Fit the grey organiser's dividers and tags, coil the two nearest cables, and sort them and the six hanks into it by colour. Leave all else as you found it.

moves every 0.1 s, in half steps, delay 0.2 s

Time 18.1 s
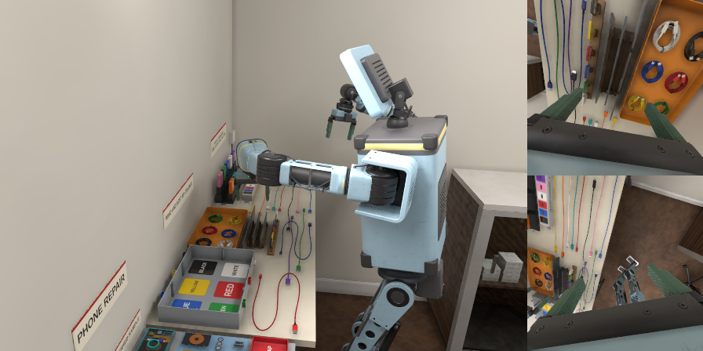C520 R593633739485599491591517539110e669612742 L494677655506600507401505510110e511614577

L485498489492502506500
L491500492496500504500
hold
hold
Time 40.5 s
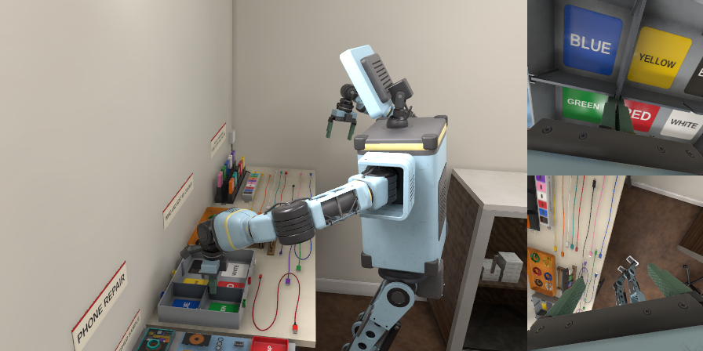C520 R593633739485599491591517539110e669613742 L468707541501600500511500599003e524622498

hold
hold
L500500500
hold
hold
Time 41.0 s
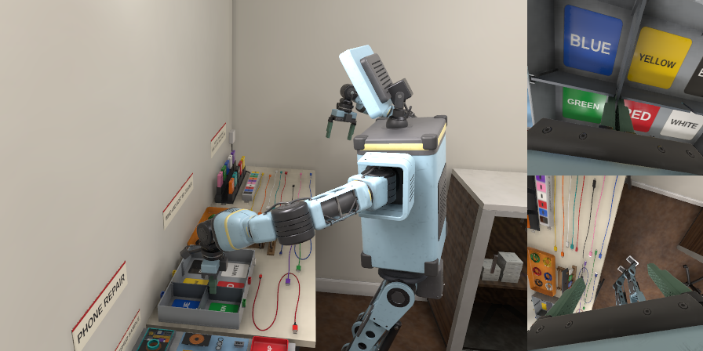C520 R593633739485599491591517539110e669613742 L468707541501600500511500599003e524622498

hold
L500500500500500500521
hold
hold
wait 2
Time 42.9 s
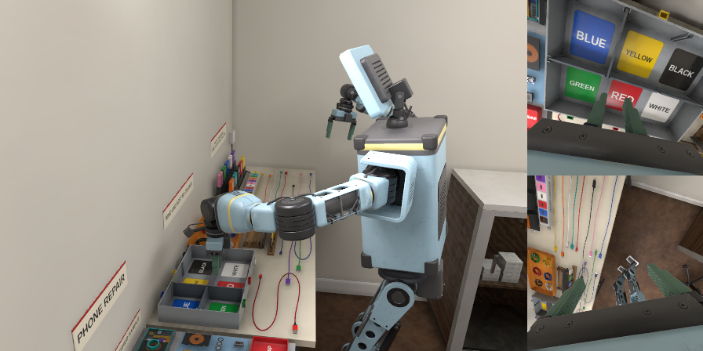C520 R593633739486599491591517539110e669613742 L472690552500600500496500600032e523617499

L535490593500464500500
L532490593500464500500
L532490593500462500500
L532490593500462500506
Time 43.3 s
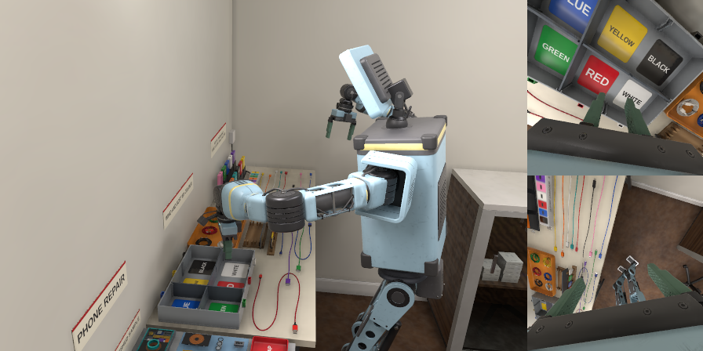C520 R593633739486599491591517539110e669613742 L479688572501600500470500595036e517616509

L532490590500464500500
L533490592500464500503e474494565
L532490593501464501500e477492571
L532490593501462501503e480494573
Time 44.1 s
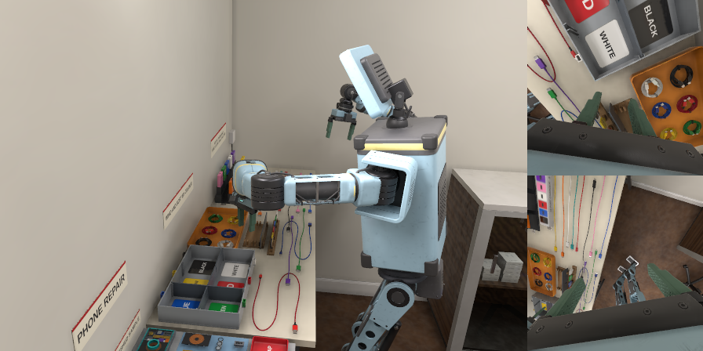C520 R593633739486599491591517539110e669613742 L493684612501600500425501566051e507615539

L533490592500464500500
L533490592501464501504
L533488592501464501500
L533488592500464500503e515492588
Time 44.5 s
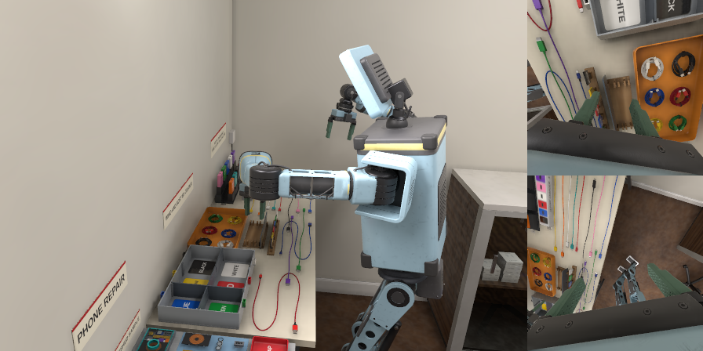C520 R593633739486599491591517539110e669613742 L500681631501600500410501543058e506615558

L532490590500464500500e520490591
L528490585501466501500
L520494553501478501500
L508498518
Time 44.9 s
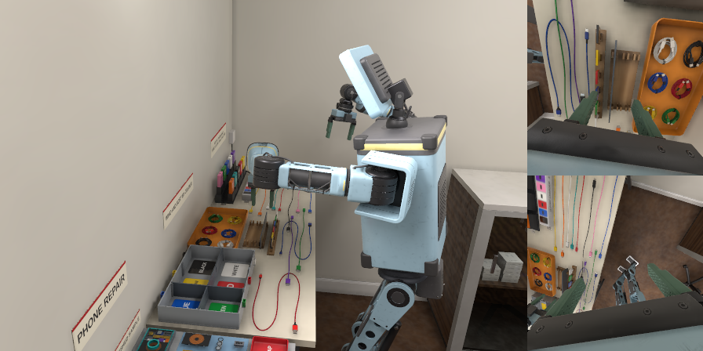C520 R593633739486599491591517539110e669613742 L507679651501600500402501517061e511614577

hold
L499500499
L499506499500500500481
L497536497
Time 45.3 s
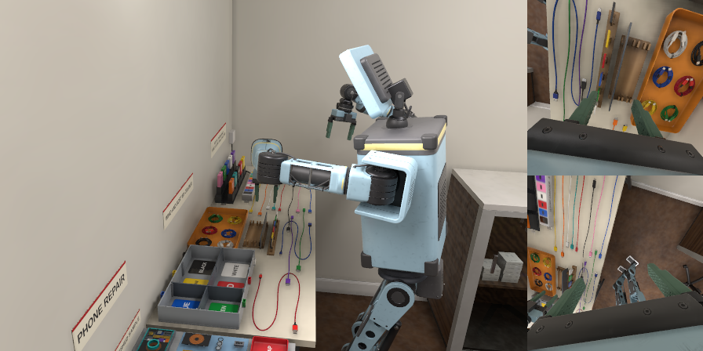C520 R592633739486599491591517539110e669613742 L509679656500600501401500511061e511614579

L497568494500500500474
L498580493500502500500
L497578492500502500494
L498568496
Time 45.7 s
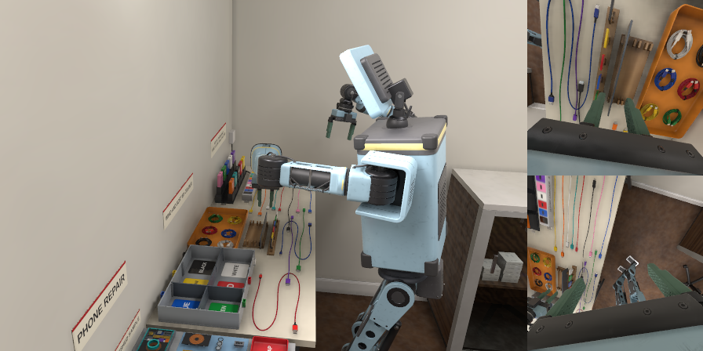C520 R593633739486599491591517539110e669613742 L509688655500600500401500511025e512620579

L500560497
L500550500
L500544500
L500526500
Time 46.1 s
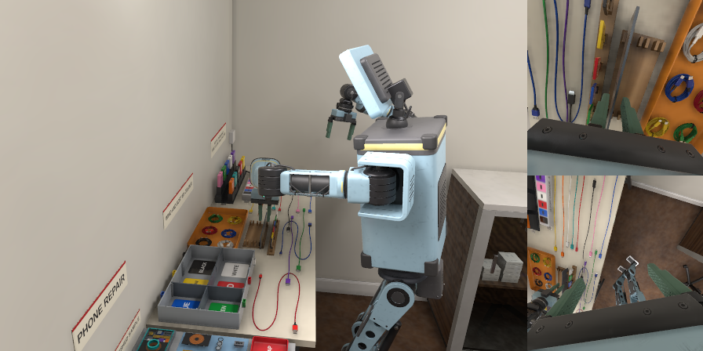C520 R593633739485599491591517539110e669613742 L508702654501600500401501511022e513628580

hold
hold
L500500500500500500478
hold
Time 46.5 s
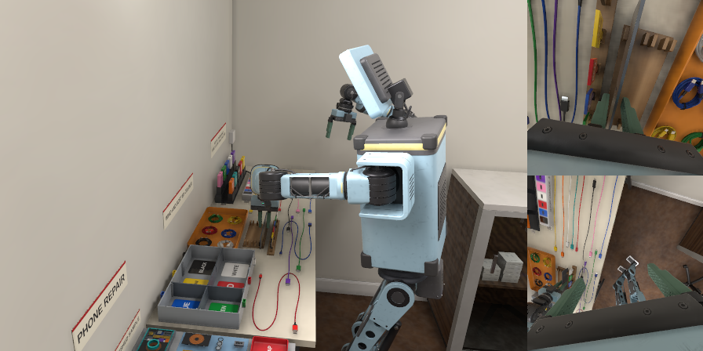C520 R593633739485599491591517539110e669613742 L508707654501600500401500511022e513629580

hold
hold
hold
hold
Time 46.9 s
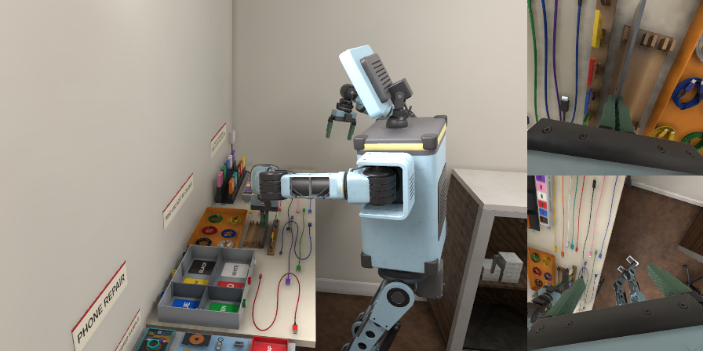C520 R593633739486599491591517539110e669613742 L508707654501600500401500511003e513629580

L500468500
L499436499
L494420492500504500500
L493428481499510499500
L484452461500522500500
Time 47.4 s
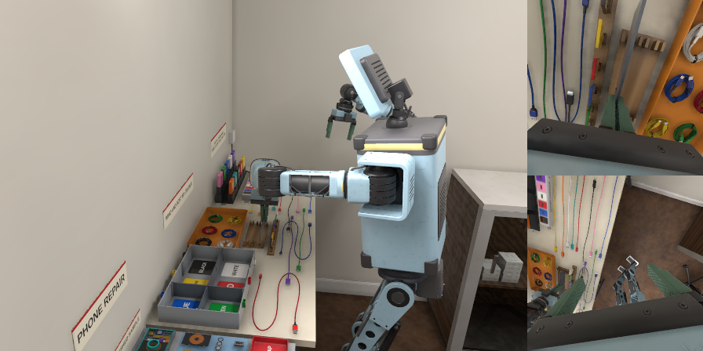C520 R593633739485599491591517539110e669613742 L508696653500600501401500512003e512624578

L474478442500532500500
L468496431499536499500
L468500431499538499500
L470502432500538500500
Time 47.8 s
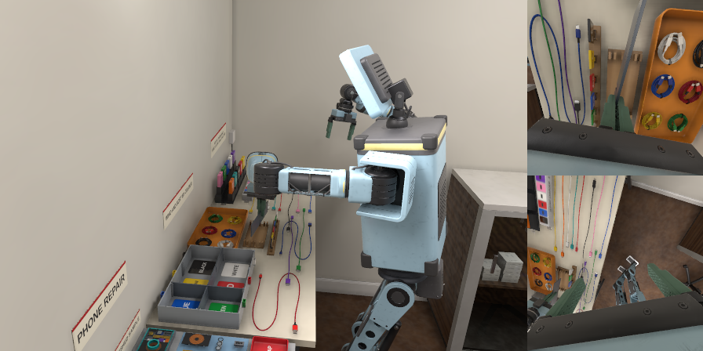C520 R592633739486599491591517539110e669613742 L503690642500600500406500533003e508619567

L470500432500536500500
L470500432499536499500
L470502432499536499500
L469502429500538500500e500490438
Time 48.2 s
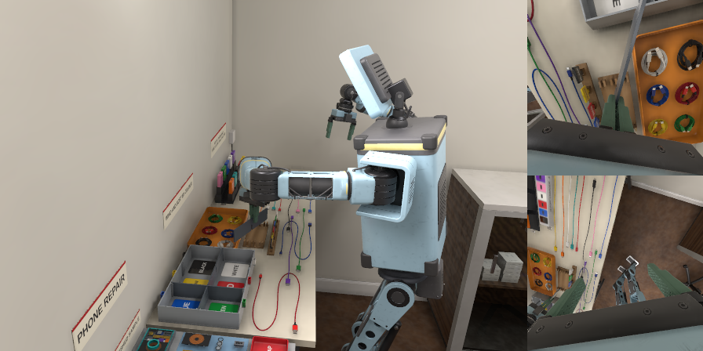C520 R593633739485599491591517539110e669613742 L496690628501600500418500558003e506619553

L469500429500538500500
L470500432500536500500
L470500432499536499500
L470502432499536499500
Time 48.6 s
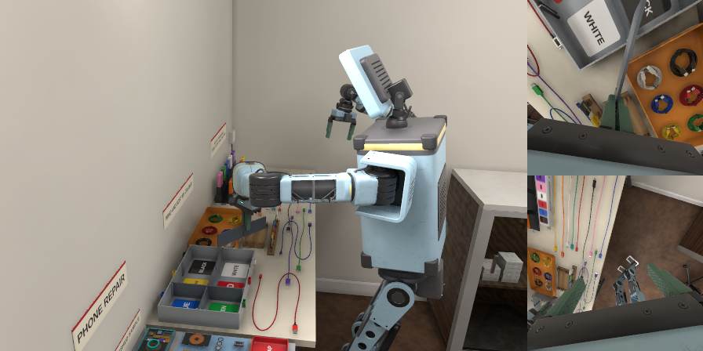C520 R593633739485599491591517539110e669613742 L489690613501600500437500578003e507618540

L470502432500538500500
L471500431499538501500
L471500431499538501500
L470500432500536500500
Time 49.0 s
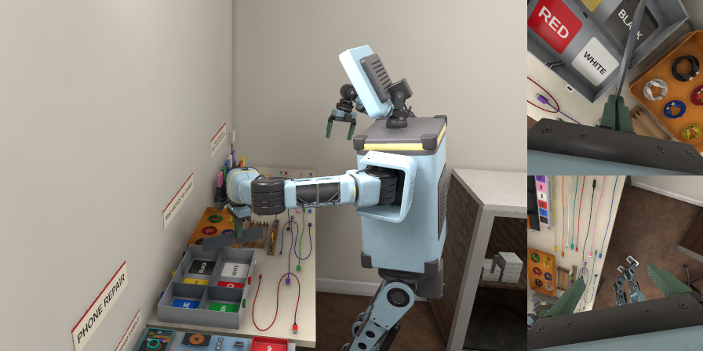C520 R592633739485599491591517539110e669613742 L483690598501600500461500592003e509618528

L468502431500536500500
L468500431500538500500
L471500431499538499500
L471500431499536499500e515492465
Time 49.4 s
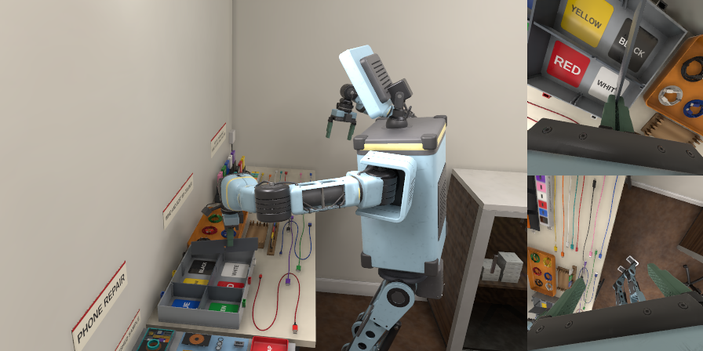C520 R592633739485599491591517539110e669613742 L476690583501600500488500599003e512618518

L471500436500534500500
L481500461500522500500
L495500488
L500500500499502501500
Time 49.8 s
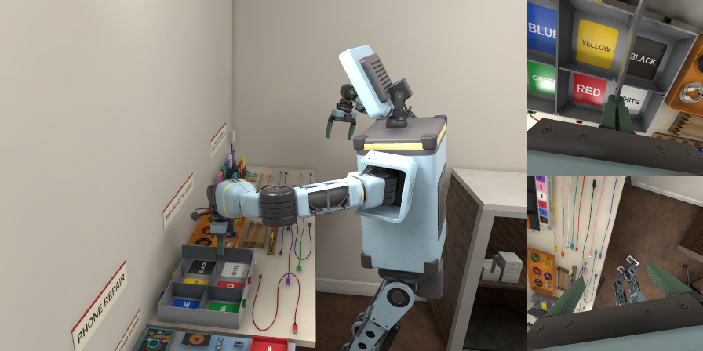C520 R592633739485599491591517539110e669613742 L471690571501600500511500599003e515617511

hold
hold
hold
L500504500
L503506500501498499500
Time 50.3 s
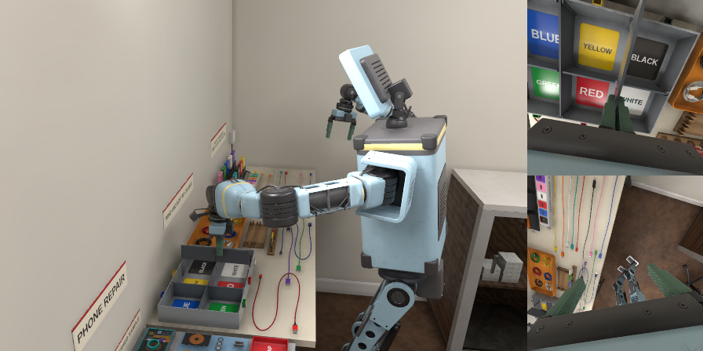C520 R593633739485599491591517539110e669613742 L471691571500600499512501599003e515617511

L503508500
L503508500501498501500
L501510499
L501510499
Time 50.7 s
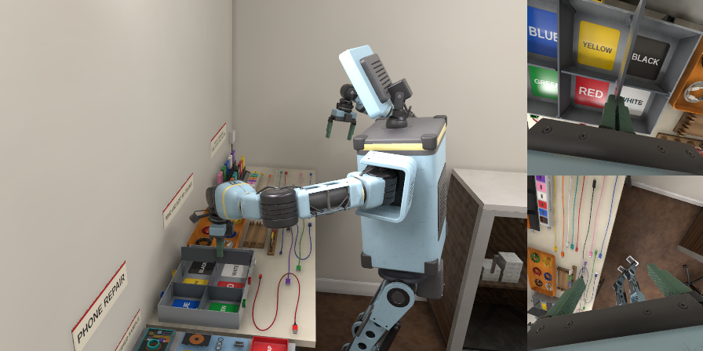C520 R592633739485599491591517539110e669613742 L471692571501600500511500599003e515617511

L500510500
L499510501
L499510501
L500512500
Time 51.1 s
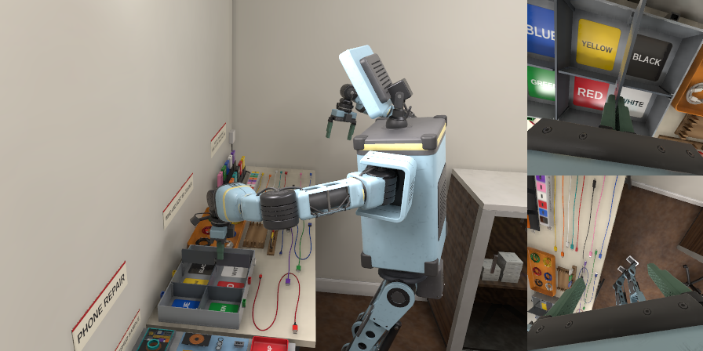C520 R592633739485599491591517539110e669613742 L471694571500600500510500599003e515618511

L501512499
L500512500
L500510500
L500510500
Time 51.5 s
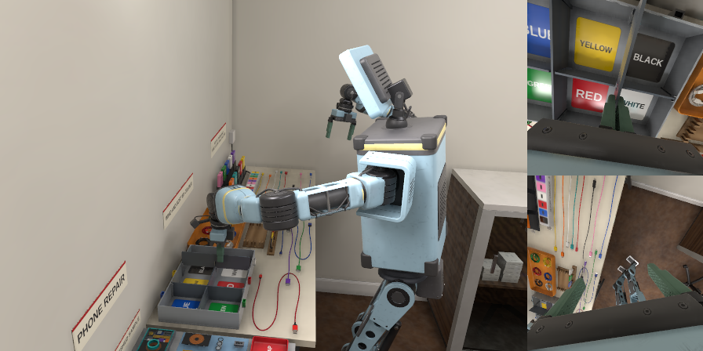C520 R593633739485599491591517539110e669613742 L471697571500600500510500599003e515619512

L500510500
L500512500
L500512500
L500510500
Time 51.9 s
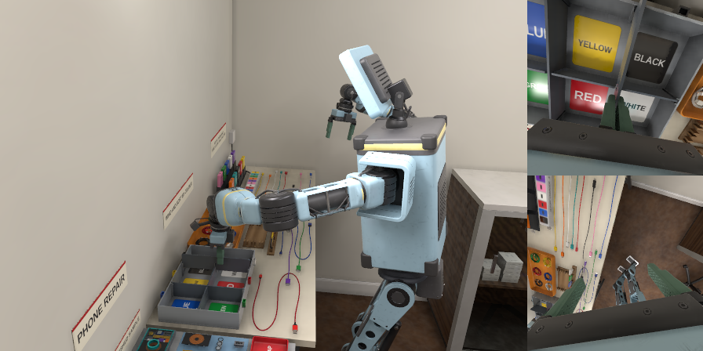C520 R593633739485599491591517539110e669613742 L471699571500600500510500599003e515620512

L500510500
L500510500
L500510500
L500510500
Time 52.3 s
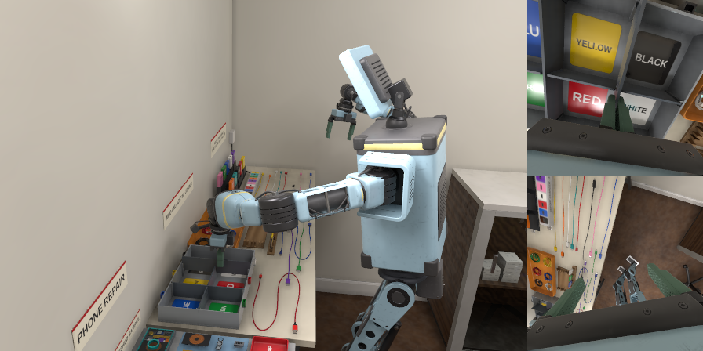C520 R593633739485599491591517539110e669613742 L471702571500600500510500599003e515621512

L501512501
L501512501
L500512500
L500510500
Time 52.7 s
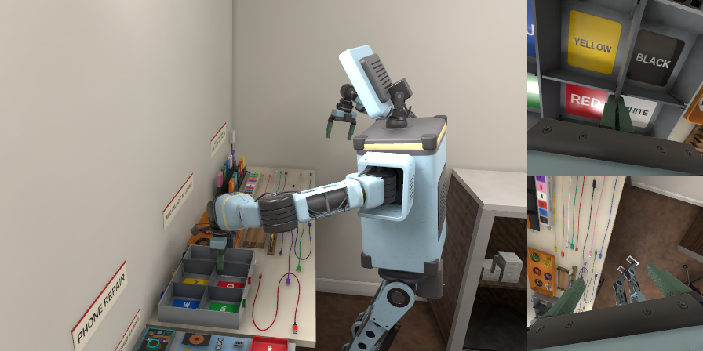C520 R592633739486599491591517539110e669613742 L471704571500600500510500599003e515622513

L500510500
L500510500
L500512500
L500510500
